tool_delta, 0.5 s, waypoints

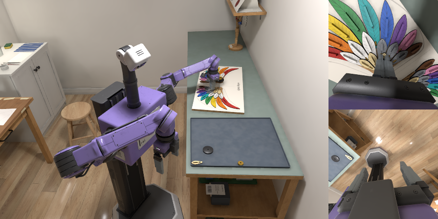R -34 741 674, 0 100 0, -56 0 -83, 94. L 285 995 1591, 0 100 0, -34 0 94, 5. Base. Camera 1893, -4 59 81, 100 6 0

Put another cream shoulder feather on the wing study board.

L501500506500500500495 B500500501
